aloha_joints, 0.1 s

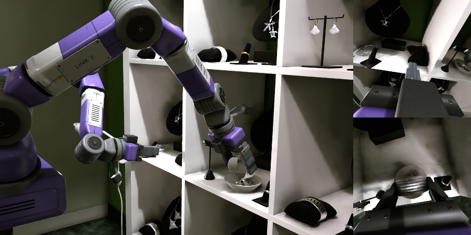R joints 16 42 7 93 117 -20 37, 609 -283 70, 50 -5 -87, 0 -100 6, 73. L joints 3 74 26 126 12 -103 -41, 499 -7 65, 98 0 -18, 0 -100 0, 0. Torso joints 137. Camera -122 -995 391, 57 80 -18, 81 -58 1
[0.051, 1.297, 0.446, 2.195, 0.204, -1.794, -0.717, 0.00, 0.285, 0.728, 0.129, 1.629, 2.040, -0.356, 0.651, 0.77, 0.137]

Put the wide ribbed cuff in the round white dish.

[0.051, 1.298, 0.445, 2.195, 0.203, -1.794, -0.717, 0.01, 0.266, 0.771, 0.098, 1.605, 2.010, -0.329, 0.689, 0.67, 0.137]
